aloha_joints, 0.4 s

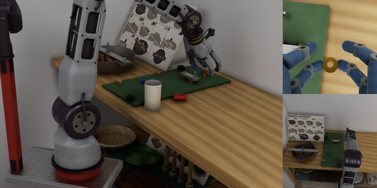R joints 44 5 115 10 31 72, 728 -365 89, 42 -29 -86, -54 -84 1, 41, tips 18 -28 146, 18 28 147, -18 19 146, -18 -19 145. Torso joints 173. Camera -901 -531 656, 89 23 -38, 26 -97 2
[0.767, 0.081, 1.999, 0.171, 0.539, 1.253, 0.32, 0.018, -0.028, 0.146, 0.018, 0.028, 0.147, -0.018, 0.019, 0.146, -0.018, -0.019, 0.145, 0.173]

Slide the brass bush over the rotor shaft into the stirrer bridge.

[0.606, -0.020, 1.999, 0.179, 0.643, 1.230, 0.33, 0.018, -0.029, 0.146, 0.018, 0.029, 0.147, -0.018, 0.002, 0.139, -0.018, -0.002, 0.139, 0.173]
